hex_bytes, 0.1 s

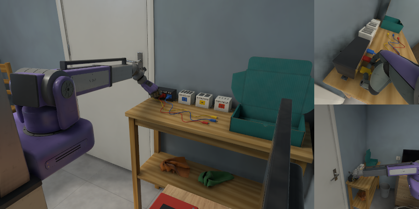R -17 504 1371, 14 91 39, 85 8 -51, 0, tips 17 33 104, 18 61 105, 7 33 71, -8 29 65, -17 31 57. Base. Camera 531, 0 38 93, 100 1 0

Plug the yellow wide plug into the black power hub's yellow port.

80E7FC804800800800FFF7FF8407CC80D7C07CC8008008188008008008007F580D800800800
